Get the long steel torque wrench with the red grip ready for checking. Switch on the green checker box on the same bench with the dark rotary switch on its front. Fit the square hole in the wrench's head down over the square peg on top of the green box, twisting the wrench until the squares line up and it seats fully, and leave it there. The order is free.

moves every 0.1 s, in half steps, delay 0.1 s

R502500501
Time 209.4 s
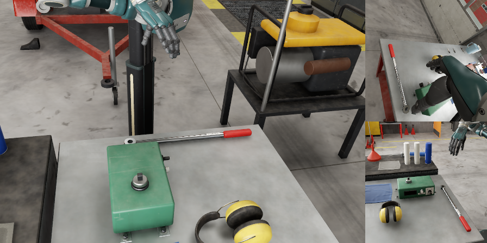C536 R489606482499600501585501447096t515488623i521606624m504606625r487607622l472604602e399582531

hold
Ri501500500r500489501l500498501
R502498504i502500500m501500500r500458494l502476507
Rm502500500r502436467l506446496
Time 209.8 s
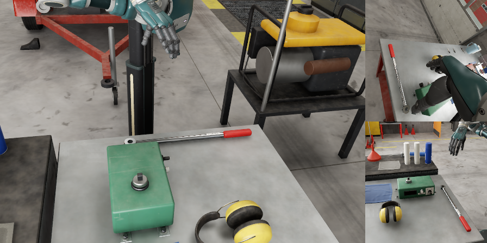C536 R489606482499600501585501447096t515488623i521606624m504606625r487605622l472604602e399582531

Rm502500500r503448447l507438468
Ri501500500r502476454l504461454
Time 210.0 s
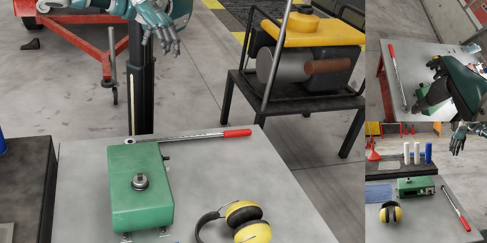C536 R489606482499600501585501447096t515488623i522605624m504606625r487579621l473591608e399582531

Rr501496475l502487462
Rl500501484
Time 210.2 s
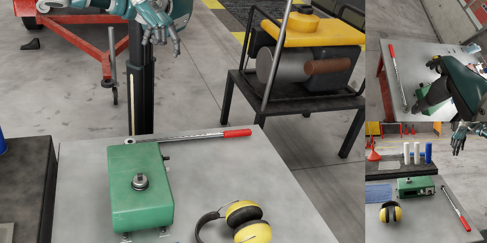C536 R489606483499600501585501447096t515488623i523606624m506606625r490540575l478538578e399582531

Ri500498501r500500496l501500495
R510514504500504500500t500506501i500491501m500494500l501500497
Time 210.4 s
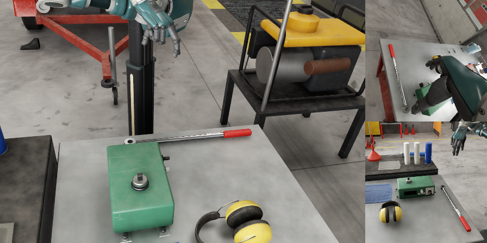C536 R489606482499600501585501447096t515488623i524605624m506606625r490540568l478539562e399582531

R521534504500512500500t500511501i500486501m500488500
R537562504500522500500t500511501i500488500m500488500l500500499
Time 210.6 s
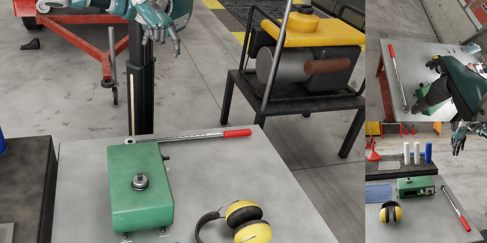C536 R489607482499600501584501446096t515489623i524602625m506605625r490540566l479539561e399582531

R551584506500530500500t500512500i500490499m500488500
R559600508500536500500t500513500i500489500m500488500
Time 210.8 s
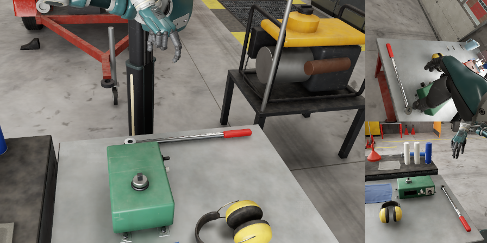C536 R492612483499600501580501440082t515497624i524592626m506596625r490540566l479539560e400580530

R562604510500538500500t500513500i500488500m500488500
R563604509498538499500t500513500i500487500m500488500e550502428
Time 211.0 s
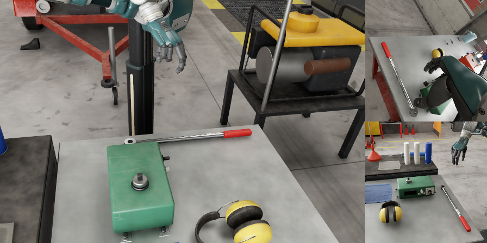C536 R496619483499600501575501433073t515502624i523588625m506591625r490540566l479539560e403577528

R561604508498536499500t500512500i500489500m500488500e559534410
R561604508498536499500t500510500i500495500m500490500
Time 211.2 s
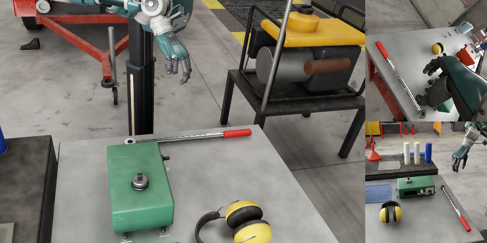C536 R504633484499600501563501422053t515512624i523578625m506582625r490540566l479539560e408576520

R561602508500538500500t500502500i500497500m500495500
R561602508498538499500t500502500m500497500
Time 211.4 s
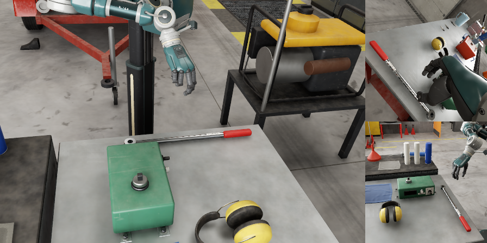C536 R510643484499600501553501415040t515519624i523573625m506575625r490540566l479539560e414582510

R559602508498538499500t500502500i500498500
R551592509498534499500t501513498i500493499m500493498r500500498l500500498
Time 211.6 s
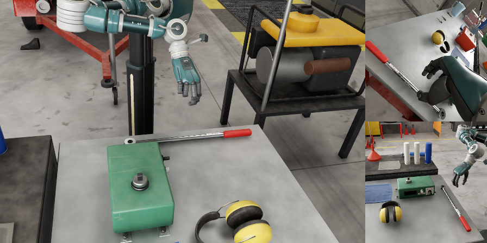C536 R514651485500600501544501410038t515520624i523573625m506573625r490540566l479539560e423593500

R541572509500528500500t500501500i500499500m500499500r500500501l501500500
R526544507499518502500t500499500i500501500r500500501
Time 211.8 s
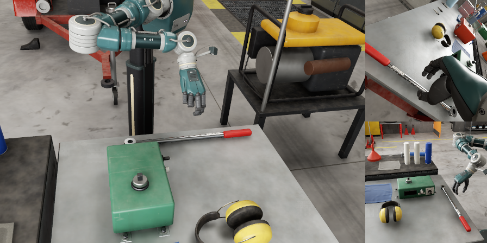C536 R521663485500600501530500404033t515523624i523570625m506571625r490540565l478539559e432606494

Rl500500501
R501502503
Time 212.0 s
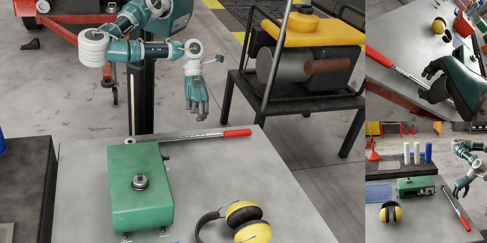C536 R524669486500600501523501403031t515524624i524570625m506570625r490540566l479539559e438614492

hold
hold
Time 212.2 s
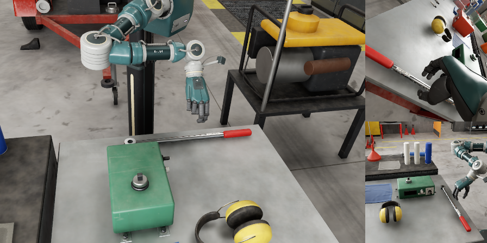C536 R525669486500600500522500402034t515522624i524571625m506571625r490540566l479539560e438615492

hold
hold
hold
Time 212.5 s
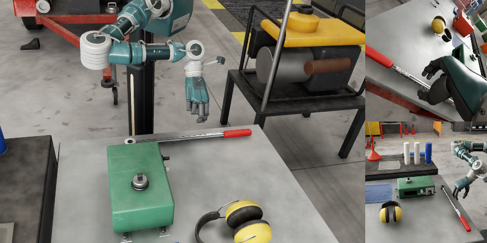C536 R524669486499600500522500402034t515522624i524571625m506571625r490540566l478539560e438615492

R501496506
hold
hold
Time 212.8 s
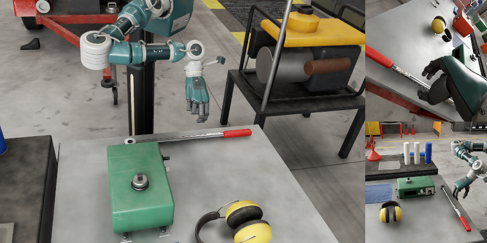C536 R525669486500600500522500402034t515522624i524571625m506571625r490540566l478539560e438615492

hold
R501514494
R502532485
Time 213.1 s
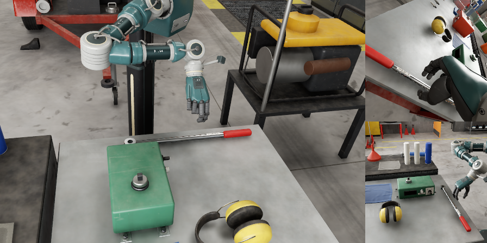C536 R525669486500600500522500402034t515522624i524571625m506571625r490540566l478539560e438615492

R504552479
R504564479
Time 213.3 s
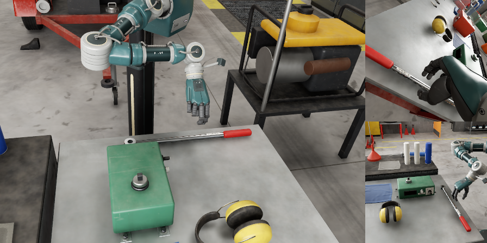C536 R525672484500600500522500402034t515522624i524571625m506571625r490540566l478539560e439616492

R504562486
R500552496
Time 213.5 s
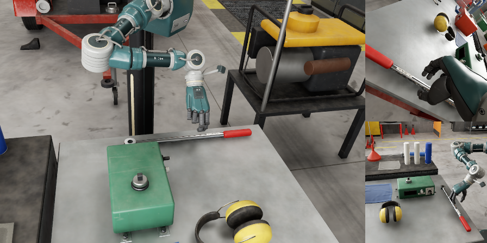C536 R526678482499600500522501402034t515522624i524571625m506571625r490540566l478539560e439618492

R499536502
R498522503
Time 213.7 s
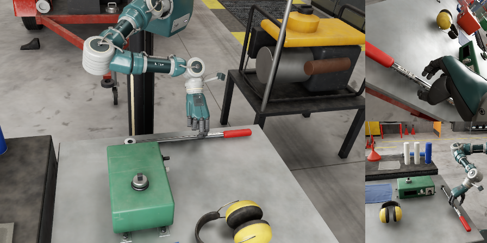C536 R526684481499600500522501402034t515522624i524571625m506571625r490540566l478539560e440620492

R500510504
R501504503
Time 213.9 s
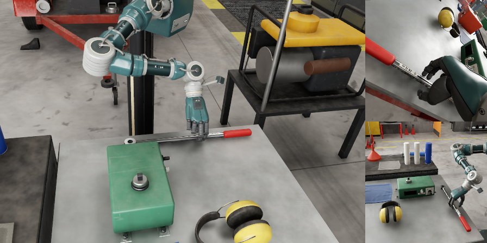C536 R526687481500600500522500402034t515522624i524571625m506571625r490540566l478539560e440621492

hold
hold
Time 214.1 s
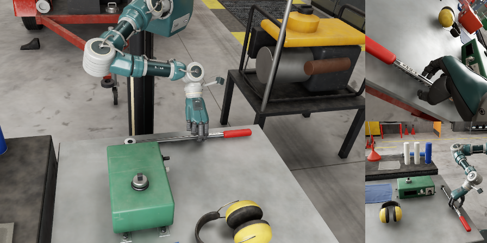C536 R526687481500600500522500402034t515522624i524571625m506571625r490540566l478539560e440621492

hold
R498500503
R498504503
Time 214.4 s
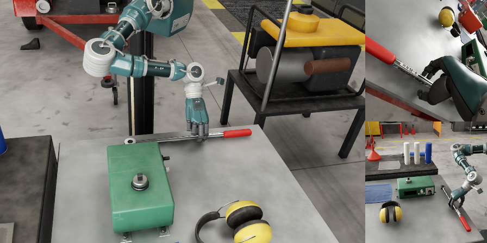C536 R526687481500600500522500402034t515522624i524571625m506571625r490540566l478539560e440621492

hold
hold
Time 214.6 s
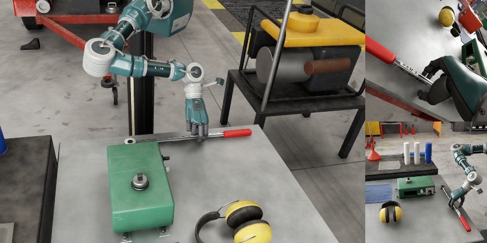C536 R526688481500600500522500402034t515522624i524571625m506571625r490540566l478539560e440621492

R502500501t500503500i500498500m500497500
R501498498t500505500i500496500m500495500
Ri500496500
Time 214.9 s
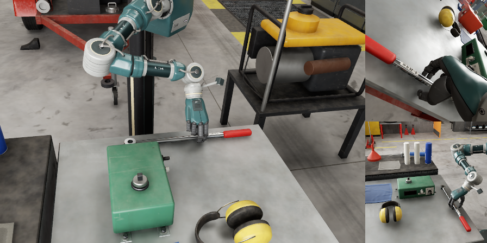C536 R526688481500600500522500402034t515522624i523571625m506571625r490540566l478539560e440621492

Rt500504500i500496500m500495500
Rt500504500i500496500m501500500
